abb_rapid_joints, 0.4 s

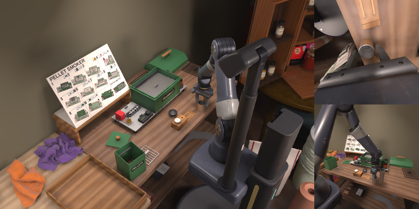R joints 36 41 98 0 41 -133, 396 -241 61, 0 0 -100, 99 12 0, 56. Torso joints 507. Base. Camera -396 919 1278, 53 -52 -66, -71 -71 -1
MoveAbsJ [35.7,40.7,98.2,0.2,41.2,-132.9], vmax, fine, tool0;
g_MoveTo 55.8;
Set_torso [507.0];
Set_base [0.0,0.0,0.0];

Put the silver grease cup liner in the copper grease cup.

MoveAbsJ [35.7,40.1,98.2,0.2,41.8,-132.9], vmax, fine, tool0;
g_MoveTo 42.6;
Set_base [-0.1,0.0,0.0];
